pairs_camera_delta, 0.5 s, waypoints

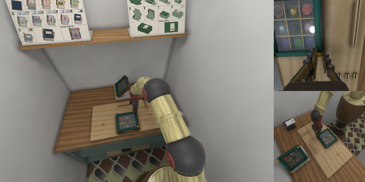R -19 184 1048, 0 68 74, -19 -72 66, 13. Base. Camera 989, 0 -67 -74

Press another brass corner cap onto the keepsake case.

position x=+1 y=-2 z=-1 rotation rx=-0.4 ry=+0.2 rz=-0.1 grip=-13 | base forward=+1 left=+0 turn_left=+0.0
